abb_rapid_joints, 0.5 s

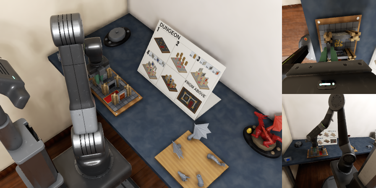R joints -58 31 104 0 46 -31, 322 304 79, -1 0 -100, 100 -1 -1, 10. Torso joints 416. Base. Camera -191 -606 1271, 40 47 -79, 75 -66 -1
MoveAbsJ [-58.3,30.7,104.1,0.5,45.6,-31.4], vmax, fine, tool0;
g_MoveTo 10.1;
Set_torso [416.2];
Set_base [0.0,0.0,0.0];

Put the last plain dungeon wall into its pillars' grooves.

MoveAbsJ [-58.3,32.9,105.0,0.6,42.3,-31.5], vmax, fine, tool0;
g_MoveTo 0.0;
Set_base [0.1,-0.2,0.0];
